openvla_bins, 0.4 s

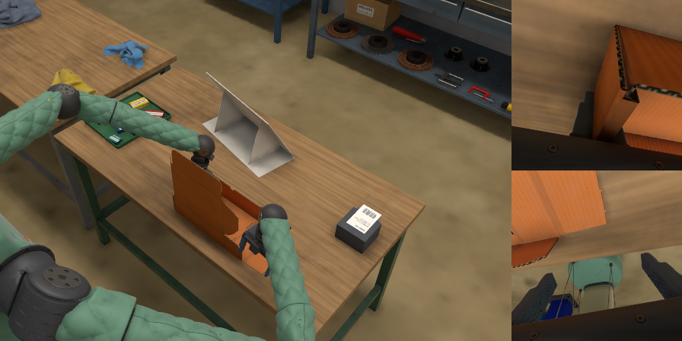R -4 295 1641, -26 73 63, 72 58 -37, 110. L -242 87 1940, -24 84 48, 75 48 -46, 9. Base. Camera 2251, 1 -70 -71

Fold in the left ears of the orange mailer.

120 155 161 129 130 126 254 129 130 128 130 129 127 3 128 128 128
